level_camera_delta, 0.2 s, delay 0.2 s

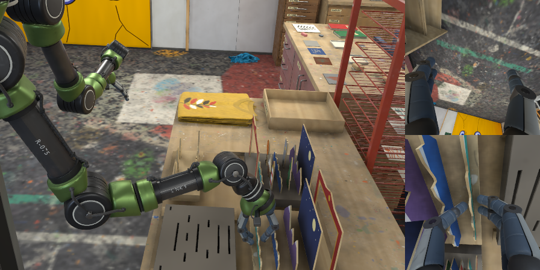R 178 785 862, 9 100 0, -100 9 4, 17, tips 0 -18 146, 12 17 147, -12 17 147. L -375 755 1666, 7 97 24, -97 11 -20, 126, tips 0 75 145, 12 -74 147, -12 -74 147. Camera 845, 2 48 88, 100 -4 0

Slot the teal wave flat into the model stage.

R500501500500500500485t500507500i500491499m500491499 L500500500
